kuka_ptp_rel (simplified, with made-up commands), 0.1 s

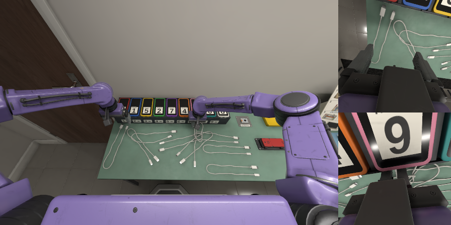R joints 92 28 52 86 -68 -62 73, 517 -160 839, 1 0 -100, -2 -100 0, 15. L joints 122 53 41 113 -59 -74 70, 461 258 978, 0 0 -100, 0 -100 0, 94. Torso joints 837. Base. Head 0 55. Camera 122 0 1542, 57 0 -82, 0 -100 0

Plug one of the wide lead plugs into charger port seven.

R: PTP_REL {A1 -0.46, A2 -0.63, A3 0.29, A4 -1.52, A5 0.75, A6 -0.26, A7 -0.90}
R: GRIP(0.0)
L: PTP_REL {A1 -0.17, A2 -0.16, A3 0.07, A4 -0.27, A5 0.12, A6 0.03, A7 -0.15}
